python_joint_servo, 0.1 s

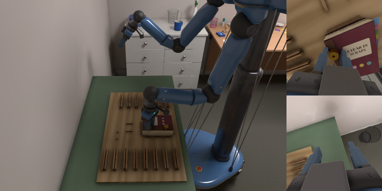R joints 8 25 106 0 -98 0, 649 -296 295, 54 -7 -84, -14 -99 0, 70. L joints 9 7 98 0 -105 -44, 475 281 82, 0 0 -100, -57 -82 0, 33. Torso joints 750. Base. Camera 525 1143 973, -1 -79 -62, -100 2 0
right.servo_j([0.141, 0.442, 1.844, 0.003, -1.711, -0.004])
right.gripper.move(0.070)
left.servo_j([0.165, 0.128, 1.705, 0.002, -1.830, -0.776])
left.gripper.move(0.033)
torso.move(0.750)
base.move(0.000, 0.000, 0.000)

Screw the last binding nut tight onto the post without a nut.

left.servo_j([0.166, 0.127, 1.706, 0.000, -1.829, -0.271])
